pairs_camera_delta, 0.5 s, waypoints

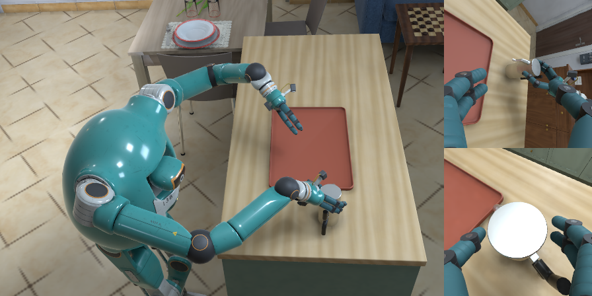R 345 155 1639, 67 15 72, 55 55 -63, 88, tips 0 -53 146, 12 53 148, -12 53 147. L 255 -70 1722, 60 79 -10, -9 -6 -99, 83, tips 0 51 145, 12 -49 147, -12 -50 147. Base. Camera 1415, -9 -70 -70

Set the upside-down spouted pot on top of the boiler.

R: position x=+0 y=-1 z=-1 rotation rx=-0.1 ry=+0.0 rz=+0.0 grip=-5 thumb thumb_x=+0 thumb_y=+1 thumb_z=+0 index index_x=+0 index_y=-3 index_z=-1 middle middle_x=+0 middle_y=-3 middle_z=-1 | L: position x=+0 y=-1 z=-1 rotation rx=-0.2 ry=-0.1 rz=-0.2 grip=+1 thumb thumb_x=+0 thumb_y=+1 thumb_z=+0 index index_x=+0 index_y=+0 index_z=+0 middle middle_x=+0 middle_y=+0 middle_z=+0 | base forward=+0 left=+0 turn_left=+0.0
